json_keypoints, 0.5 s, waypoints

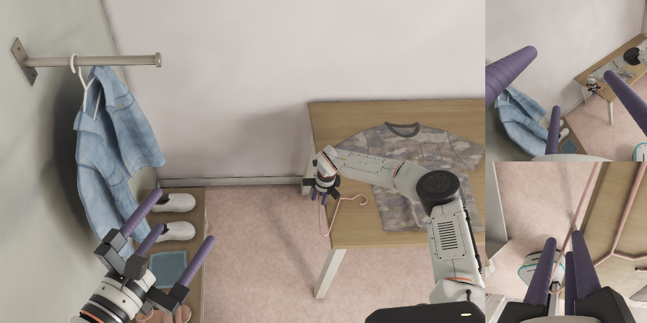R 688 -410 8, 0 0 -100, 54 -84 0, 30. L 440 186 761, 55 -83 -7, -83 -54 -12, 116. Camera 112 235 1348, 52 -28 -80, -48 -88 -1
{"right": {"points": [687.9, -409.5, 128.3, 674.1, -388.6, 8.3, 701.1, -430.9, 8.3]}, "left": {"points": [373.9, 285.3, 768.9, 383.7, 148.7, 752.3, 496.7, 222.6, 768.7]}}

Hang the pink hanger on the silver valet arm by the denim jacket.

{"right": {"points": [689.3, -407.1, 122.7, 676.0, -386.0, 2.6, 703.0, -428.2, 2.7]}, "left": {"points": [374.1, 284.8, 768.9, 383.9, 148.2, 752.2, 496.9, 222.0, 768.8]}}
